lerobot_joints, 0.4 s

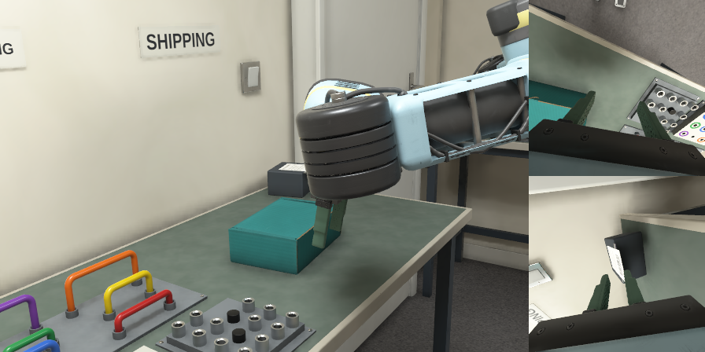R joints 89 68 -104 97 -34 -31 33, 611 -419 901, 95 6 -31, -31 -2 -95, 25. L joints 98 51 -88 129 69 -87 78, 402 197 932, 18 0 -98, 0 100 0, 74. Torso joints 459. Base. Camera 104 1018 1265, 44 -86 -26, -90 -44 -4
{"right_j1.pos": 88.9, "right_j2.pos": 68.0, "right_j3.pos": -104.1, "right_j4.pos": 96.8, "right_j5.pos": -33.9, "right_j6.pos": -30.5, "right_j7.pos": 33.2, "right_grip.pos": 23, "left_j1.pos": 97.8, "left_j2.pos": 51.0, "left_j3.pos": -88.1, "left_j4.pos": 129.0, "left_j5.pos": 69.4, "left_j6.pos": -86.6, "left_j7.pos": 78.2, "left_grip.pos": 67, "t1.pos": 458.8, "forward.pos": 0.0, "left.pos": 0.0, "turn_left.pos": 0.0}

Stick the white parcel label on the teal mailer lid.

{"right_j1.pos": 80.6, "right_j2.pos": 61.0, "right_j3.pos": -98.2, "right_j4.pos": 85.7, "right_j5.pos": -51.1, "right_j6.pos": -33.7, "right_j7.pos": 48.0, "right_grip.pos": 23, "left_j1.pos": 97.8, "left_j2.pos": 51.0, "left_j3.pos": -88.1, "left_j4.pos": 129.1, "left_j5.pos": 69.4, "left_j6.pos": -86.7, "left_j7.pos": 78.3, "left_grip.pos": 67, "t1.pos": 458.9, "forward.pos": 0.0, "left.pos": 0.2, "turn_left.pos": 0.0}
